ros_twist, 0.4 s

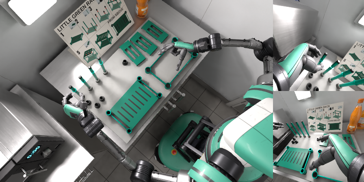R 510 -123 211, 7 74 -67, 100 -9 1, 96, tips 15 -12 123, 23 106 124, 6 106 125, -10 40 67, -22 39 59. L 734 303 218, 58 -57 -59, -70 -72 1, 32, tips 15 -23 124, 24 -70 125, 6 -71 125, -10 -40 66, -21 -39 59. Base. Camera 382 273 1069, 17 -20 -97, -76 -65 0

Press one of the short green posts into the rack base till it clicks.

right_twist: {linear: {x: 0.000, y: 0.000, z: 0.000}, angular: {x: 0.00, y: 0.00, z: 0.00}}
right_gripper: {position: 0.096}
right_thumb: {thumb_x: 0.000, thumb_y: 0.000, thumb_z: 0.000}
right_index: {index_x: 0.000, index_y: 0.000, index_z: 0.000}
right_middle: {middle_x: 0.000, middle_y: 0.000, middle_z: 0.000}
right_ring: {ring_x: 0.000, ring_y: 0.000, ring_z: 0.000}
right_little: {little_x: 0.000, little_y: 0.000, little_z: 0.000}
left_twist: {linear: {x: 0.041, y: 0.015, z: -0.014}, angular: {x: 0.04, y: 0.02, z: 0.11}}
left_gripper: {position: 0.034}
left_thumb: {thumb_x: 0.000, thumb_y: 0.000, thumb_z: 0.000}
left_index: {index_x: 0.000, index_y: 0.000, index_z: 0.000}
left_middle: {middle_x: 0.000, middle_y: 0.000, middle_z: 0.000}
left_ring: {ring_x: 0.000, ring_y: 0.000, ring_z: 0.000}
left_little: {little_x: -0.002, little_y: 0.000, little_z: 0.001}
cmd_vel: {linear: {x: 0.000, y: 0.000}, angular: {z: 0.000}}
